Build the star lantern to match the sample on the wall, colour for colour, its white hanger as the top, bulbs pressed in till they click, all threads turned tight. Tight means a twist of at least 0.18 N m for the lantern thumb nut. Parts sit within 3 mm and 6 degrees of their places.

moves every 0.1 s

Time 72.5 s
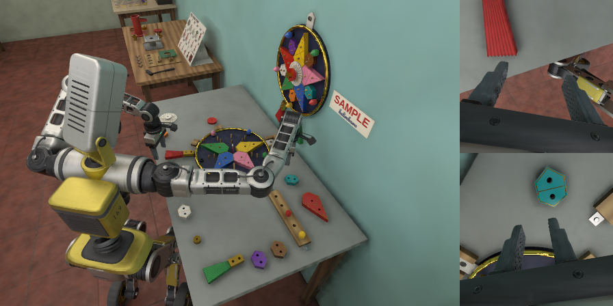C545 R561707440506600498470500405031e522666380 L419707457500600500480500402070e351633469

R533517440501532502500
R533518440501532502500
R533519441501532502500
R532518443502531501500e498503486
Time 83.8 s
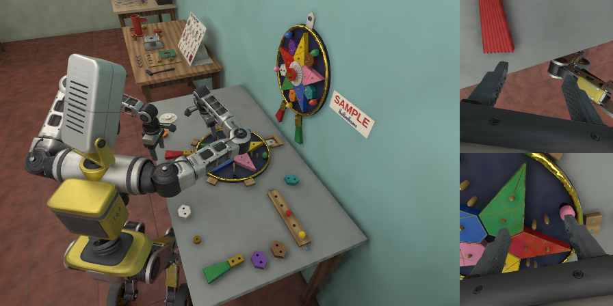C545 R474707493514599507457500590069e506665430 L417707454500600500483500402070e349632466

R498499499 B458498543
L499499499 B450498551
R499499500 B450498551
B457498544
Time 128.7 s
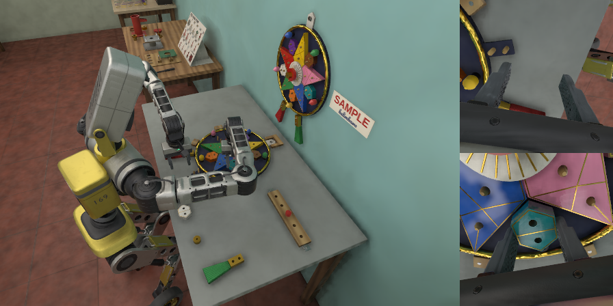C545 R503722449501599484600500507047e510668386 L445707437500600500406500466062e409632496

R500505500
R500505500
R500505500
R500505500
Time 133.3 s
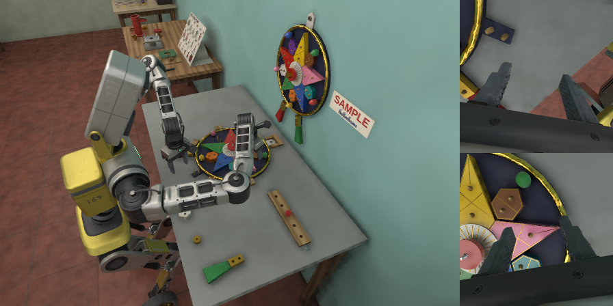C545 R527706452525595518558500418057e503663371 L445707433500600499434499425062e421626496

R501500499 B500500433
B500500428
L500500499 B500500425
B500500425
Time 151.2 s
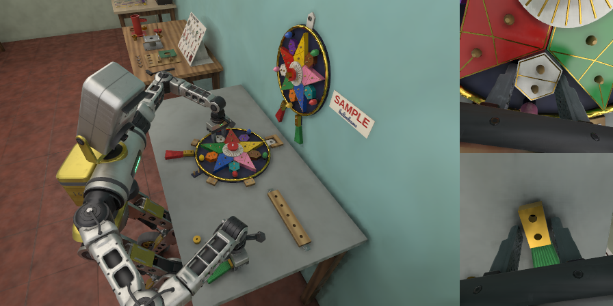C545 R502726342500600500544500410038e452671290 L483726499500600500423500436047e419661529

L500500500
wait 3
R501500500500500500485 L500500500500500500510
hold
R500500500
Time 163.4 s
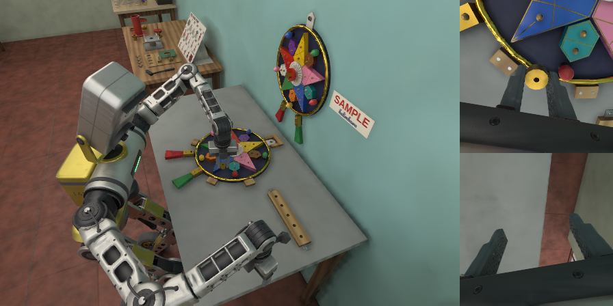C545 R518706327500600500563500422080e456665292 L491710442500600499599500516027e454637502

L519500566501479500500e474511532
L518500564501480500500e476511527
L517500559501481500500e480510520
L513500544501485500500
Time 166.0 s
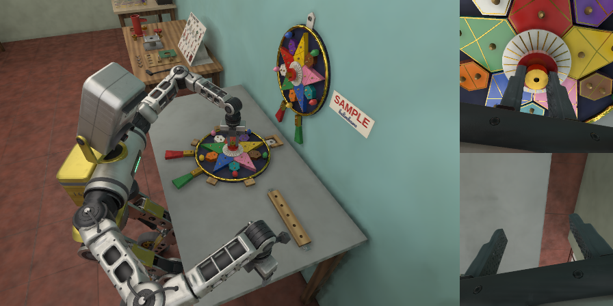C545 R517706327500600500563500422080e456665292 L501713477500600500599500485027e442647517

L501501501500547500500
L501501501500547500500
L501501501500546500500
L501501501500546500500
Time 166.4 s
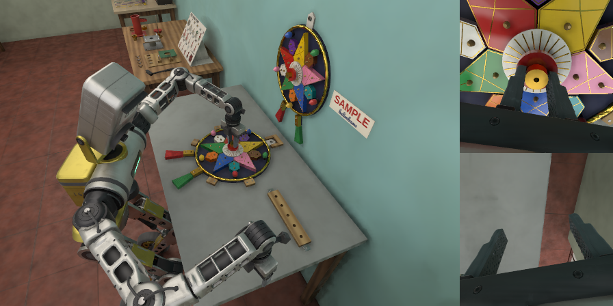C545 R517706327500600500563500422080e456665292 L501713477500600500566500425027e442650518

L501501501500546500500
L501501501500546500500
L501502501500546500500
L502501500500546500500
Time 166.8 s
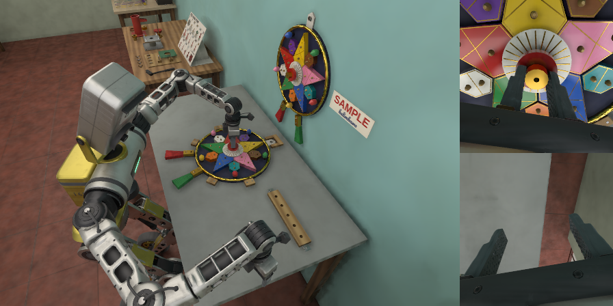C545 R517706327500600500563500422080e456665292 L501713477500600500503500400027e442652518

L502501500500546500500
L502501500500546500500
L502501500500546500500
L502501500500546500500
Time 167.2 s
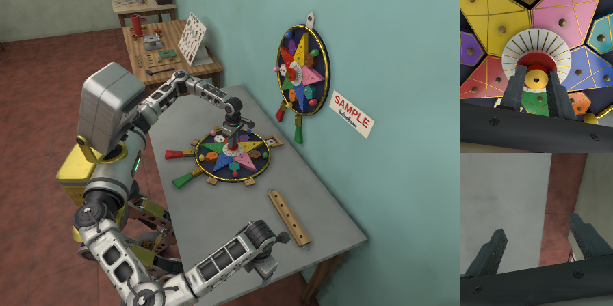C545 R517706327500600500563500422080e456665292 L501713477500600500438500421027e442654518

L502501500500546500500
L502501500500547500500
L502501500500547500500
L502501500500546500500
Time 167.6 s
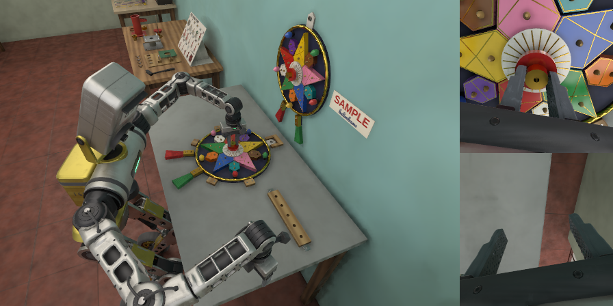C545 R517706327500600500563500422080e456665292 L501713477500600500402500480027e442656519

L501501499500546500500
L501501499499546500500
L501501499499546500500
L501501499500546500500
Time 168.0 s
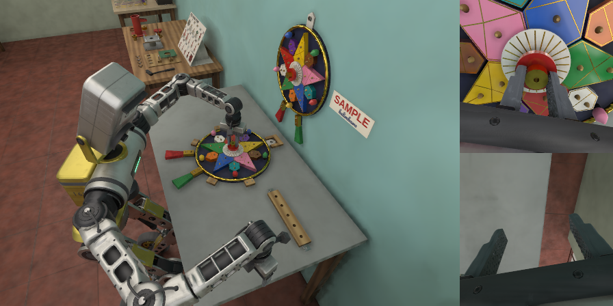C545 R517706327500600500563500422080e456665292 L501713477500600500411500546027e442657519

L501501499500547500500
L501502499500547500500
L501501499500546500500
L501501499500546500500
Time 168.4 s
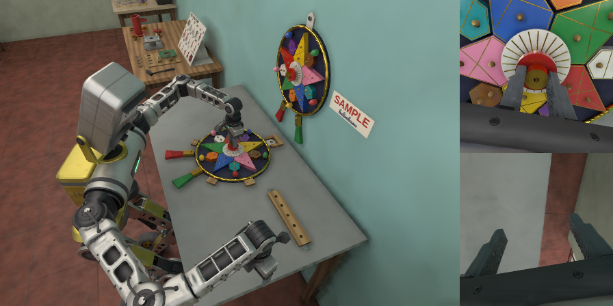C545 R517706327500600500563500422080e456665292 L501713477500600500462500592027e442659519

L500501499500546500500
L500501499500539500500
L500501499500522500500
hold
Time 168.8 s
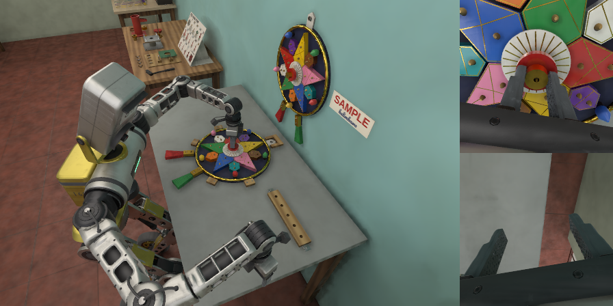C545 R518706327500600500563500422080e456665292 L501713477500600500514500599027e442660519

hold
L500500500500500500500
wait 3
L500500500500498500510
L500500499500491501500
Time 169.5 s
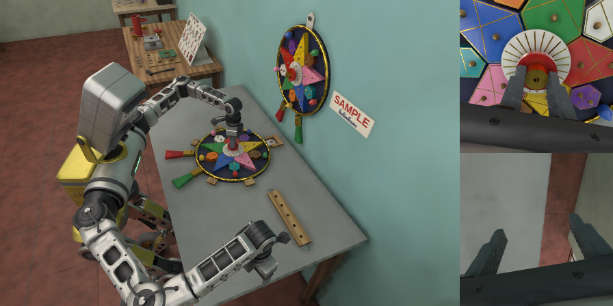C545 R518706327500600500563500422080e456665292 L501713477500600500514500599029e442660519

L500501499500480501500
L500501500500464500500
L500500500500450500500
L500500500500444500500e501497499
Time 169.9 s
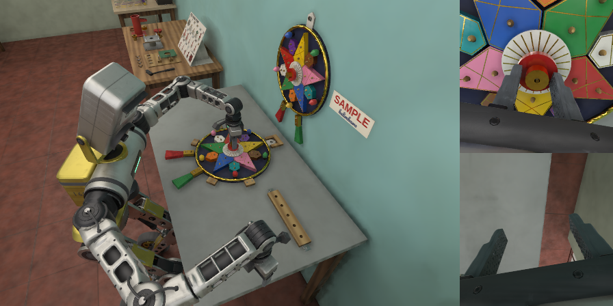C545 R518706327500600500563500422080e456665292 L501713477500600500464500593037e443661519

L500500500500442500500
L500500500500442500500
L500500500500442500500
L500500500501442500500e501498499
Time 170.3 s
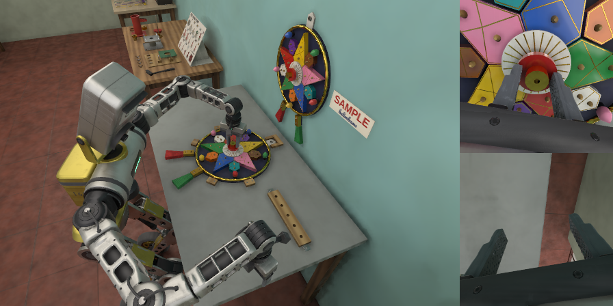C545 R518706327500600500563500422080e456665292 L501714477500600500406500533037e442660519

L500500500501442500500
L500500500500442500500e501497499
L500500500500442500500
L500500500500442500500
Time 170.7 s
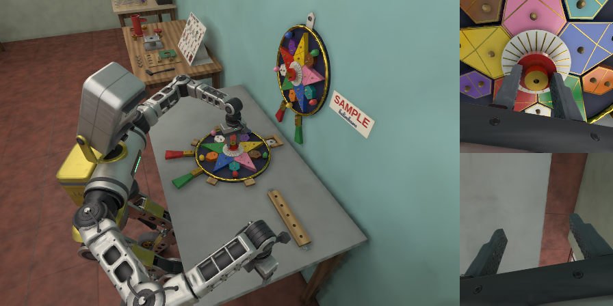C545 R518706327500600500563500422080e456665292 L501713477500600500414500449037e443659519

L500501500500442500500e501498499
L500500500500442500500
L500499500500442500500
L500500500500442500500e501498499
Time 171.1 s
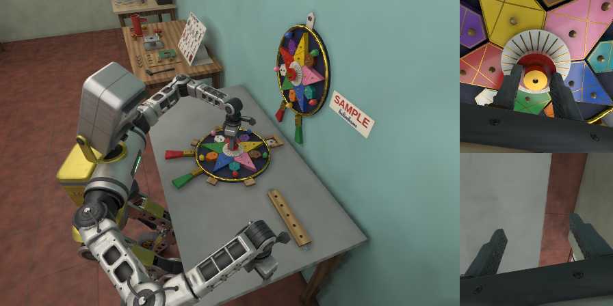C545 R518706327500600500563500422080e456665292 L501713477500600500484500401037e443659519

L500500501500442500500
L500500500500442500500
L500500500500442500500e501498499
L500500500500442500500
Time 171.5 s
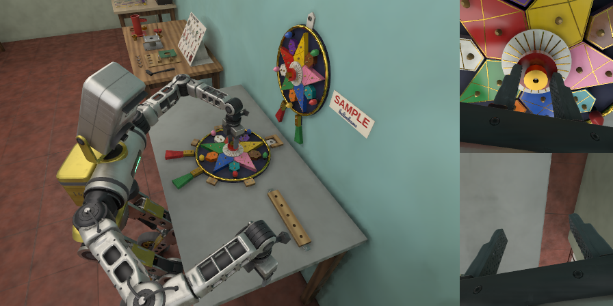C545 R518706327500600500563500422080e456665292 L501714477500600500565500424037e442658519

L500500500500442500500
L500500500500442500500e499496500
L500500500500442500500
L500500500500442500500
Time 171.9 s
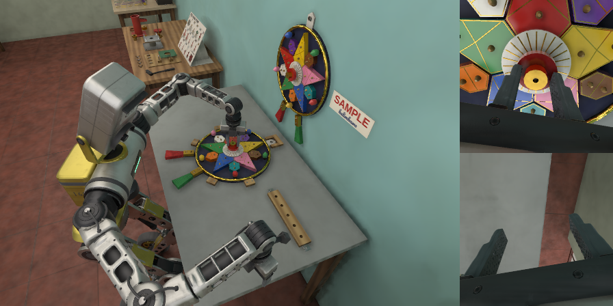C545 R518706327500600500563500422080e456665292 L501713477500600500600500501037e442657519

L500500500500446501500
L500500500500466500500
L500500500500488500500
L500500500500498500500
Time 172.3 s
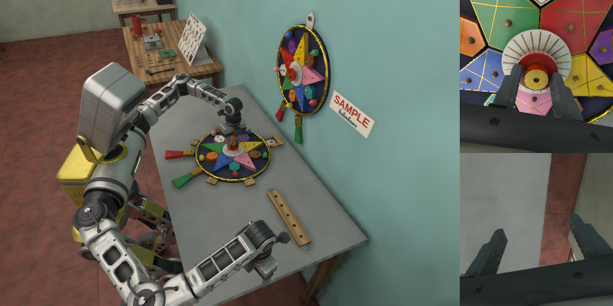C545 R518706327500600500563500422080e456665292 L501714477500600500586501551037e442657519

L500500500
hold
L500500500500502500484
L500500500501509500500
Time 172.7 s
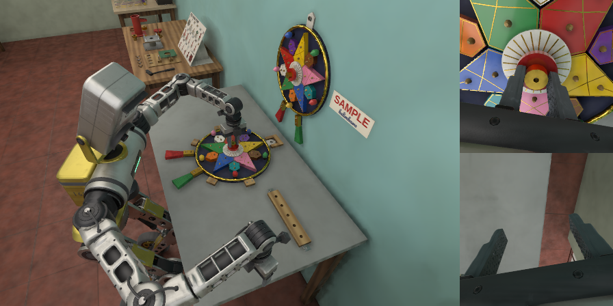C545 R518706327500600500563500422080e456665292 L501714477500600500587501548027e442657519

L500499500501519500500
L500499500500536500500e501498499
L500499500500551500500
L500499500500558500492
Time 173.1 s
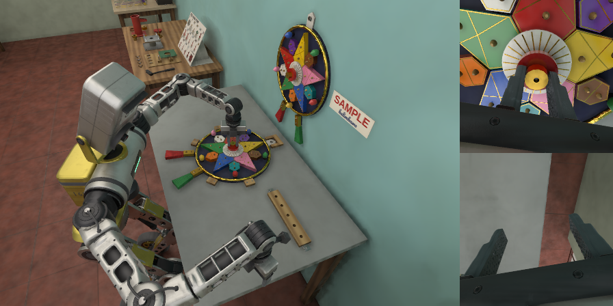C545 R518706327500600500563500422080e456665292 L501714477500600501600500491027e442657519

L501499500500560500500e499502501
L501499500500560500500
L501499500499559500500e500500500
L501499500499559500500
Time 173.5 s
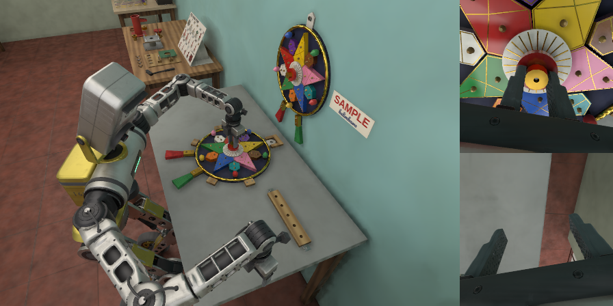C545 R518706327500600500563500422080e456665292 L501714477500600500555500417027e442658519

L501499500500560500500
L501499500500560500500e500500500
L501499500500559500500
L501499500500559500500
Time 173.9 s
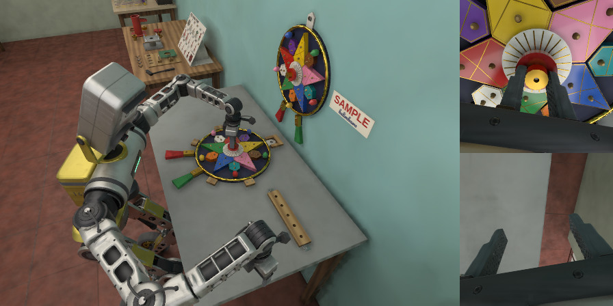C545 R518706327500600500563500422080e456665292 L501714477500600500470500405027e442658519

L501499500500560500500e500500500
L501499500500560500500
L501499499500560500500
L501499499500559500500
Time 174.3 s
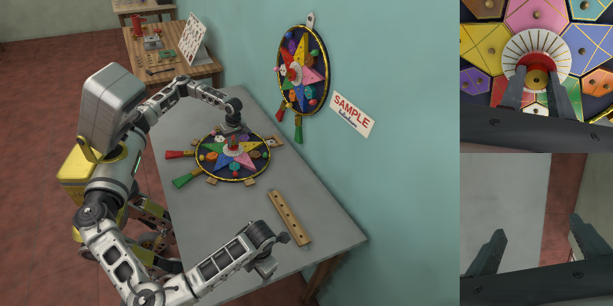C545 R518706327500600500563500422080e456665292 L501714477500600501407500464027e442659519

L500499499500559500500e500500500
L500499499500560500500
L500499499500560501500
R500500500 L500499499500560501500e501498499
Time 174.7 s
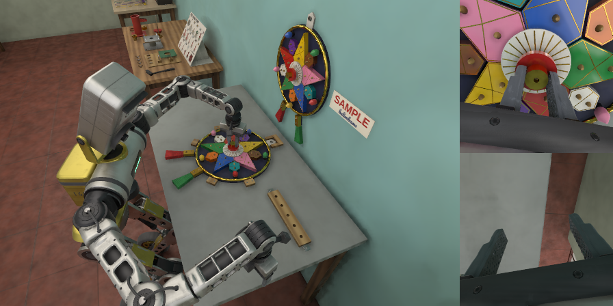C545 R518706327500600500563500422080e456665292 L501714477500600501414500550027e442660519

L500499499500559501500
L500499499500559501500
L500499500500560501500
L500499500500560500500e500500500
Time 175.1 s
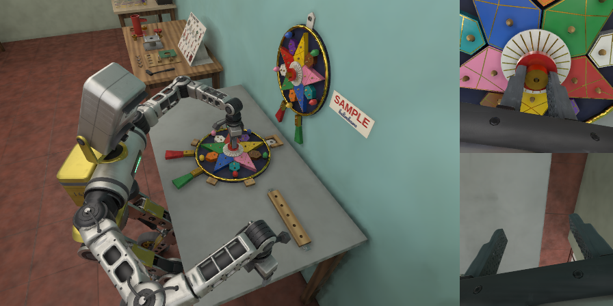C545 R518706327500600500563500422080e456665293 L501714477500600500485500599027e443660519

L500499500500555500500
L500499500500535500500
hold
L500499500500502500500
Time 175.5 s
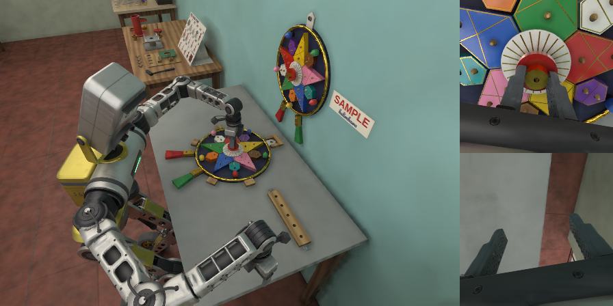C545 R518706327500600500563500422080e456665292 L501714477500600500527500596027e443661519

hold
L500499500500499500510
L500499500500491500500
L499499500499480501500
L499500500499464501500
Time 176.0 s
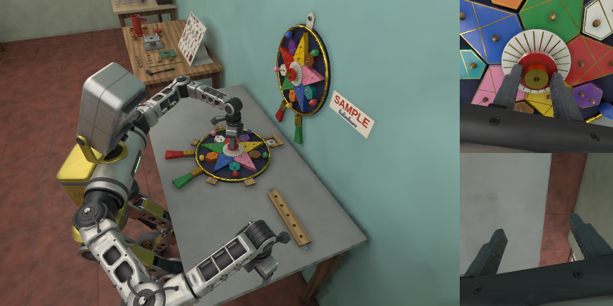C545 R518706327500600500563500422080e456665293 L501713477500600500513500599037e443661519

L500500500500449500500e501497499
L500500500501442500500
L500500500500441500500
L500501500500441500500e501498499
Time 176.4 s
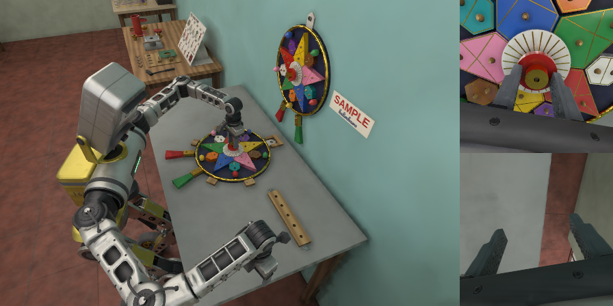C545 R518706327500600500563500422080e456665292 L501713477500600500437500577037e442660519

L500500500500440500500
L500499500500440500500
L500500500500441501500e500499500
L500500500500441501500
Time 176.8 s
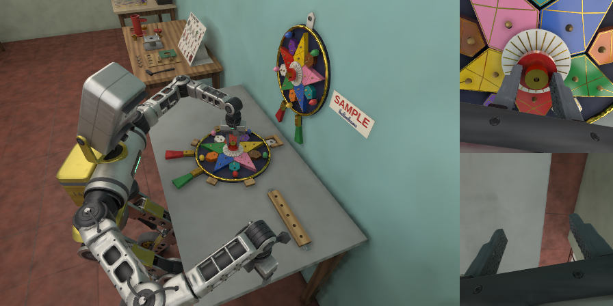C545 R518706327500600500563500422080e456665292 L501713477500600500400500499037e442659519

L500500500501440500500
L500500500501440500500e501497499
L500500500500441500500
L500500500500441500500
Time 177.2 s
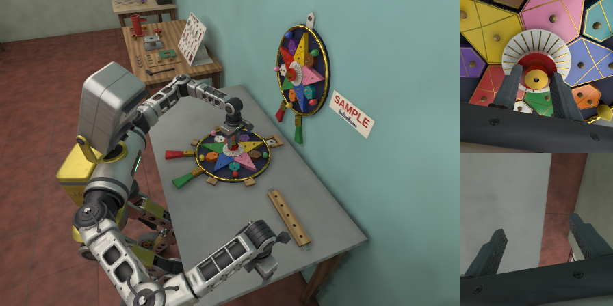C545 R518706327500600500563500422080e456665292 L501713477500600500438500421037e443659519

L500501500500441500500e499497500
L500500500500441500500
L500499500500440500500
L500500500500440500500
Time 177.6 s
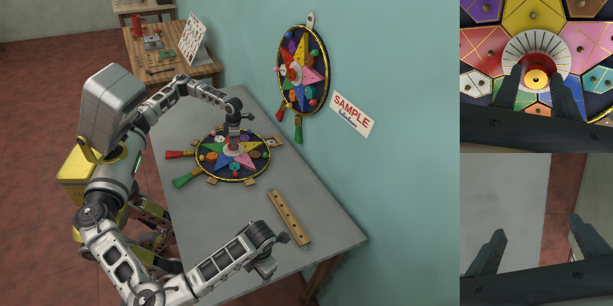C545 R518706327500600500563500422080e456665292 L501713477500600500522500403037e442658519

L500500500500441500500e501497499
L500500500500441500500
L500500500500441500500
L500500500500440500500e501498499
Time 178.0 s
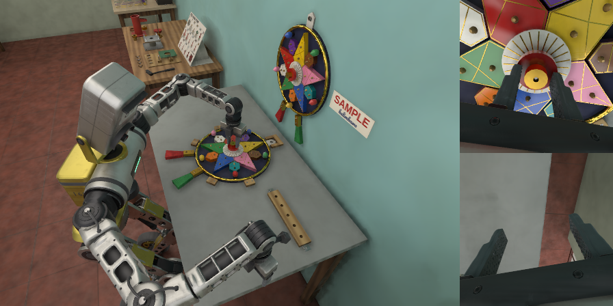C545 R518706327500600500563500422080e456665293 L501713477500600500590500456037e442658519

L500500500500440500500
L500500500500441500500
L500500500500445500500e499496500
L500500500500465500500
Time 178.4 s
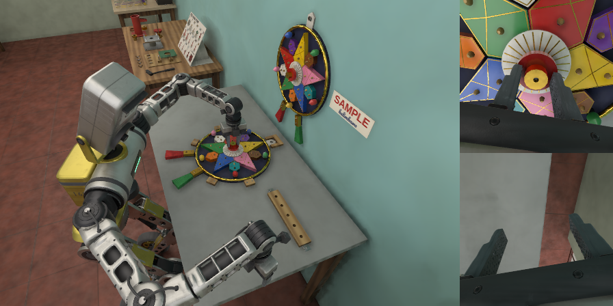C545 R518706327500600500563500422080e456665292 L501713477500600500591500540037e442656519

hold
hold
L500500500500500500500
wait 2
L500500500501509500484
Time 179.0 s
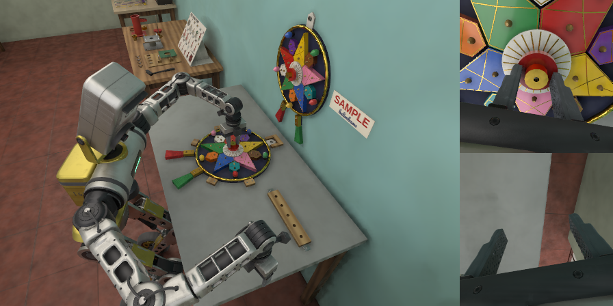C545 R518706327500600500563500422080e456665292 L501713477500600500586500550037e442656519

L500500500501520500500
L500500500500537500500
L500500500500551500500
L500500500500558500492
